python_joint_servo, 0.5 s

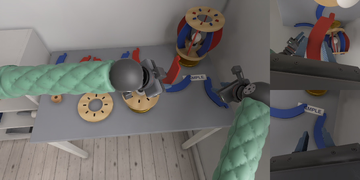R joints 24 1 -4 79 25 -71 118, 929 -123 113, 48 40 -78, 84 -48 27, 38. L joints 33 38 -56 117 19 -62 22, 743 73 240, 67 -31 -67, 59 77 24, 40. Torso joints 887. Base. Camera 425 -6 697, 42 28 -86, 55 -84 0
right.servo_j([0.427, 0.009, -0.077, 1.386, 0.435, -1.247, 2.059])
right.gripper.move(0.038)
left.servo_j([0.573, 0.670, -0.970, 2.040, 0.334, -1.086, 0.381])
left.gripper.move(0.040)
torso.move(0.887)
base.move(0.000, 0.000, 0.000)

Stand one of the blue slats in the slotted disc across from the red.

right.servo_j([0.539, -0.023, -0.034, 1.136, 0.389, -1.289, 2.235])
left.servo_j([0.296, 0.630, -0.849, 2.126, -0.018, -0.976, 0.736])
left.gripper.move(0.034)
